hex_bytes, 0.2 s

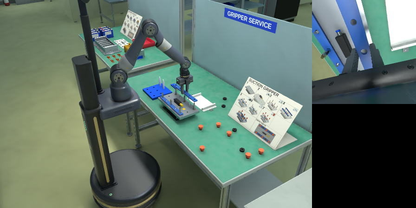R 153 995 1700, 0 100 0, 88 0 47, 28. Base. Camera 1140, -3 54 84, 100 5 0

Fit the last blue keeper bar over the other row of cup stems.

802800851800800800FCC800800800
